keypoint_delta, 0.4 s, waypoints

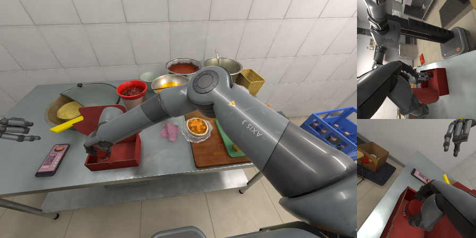R -337 529 305, -1 100 -1, -100 -1 2, 38, tips 16 21 123, 26 75 125, 6 76 124, -14 43 56. L -540 382 314, 40 76 51, -79 1 61, 47, tips 16 -3 123, 27 -89 125, 6 -44 75, -13 -40 66. Base. Head -8 46. Camera 627, 0 72 69, 100 0 0

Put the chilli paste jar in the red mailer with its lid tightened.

R500544499484500502515500501t502524494i499487497m500488496r500499501 L500499500497501503504501498t500501500i500500500m500500500r500500500 B500500500
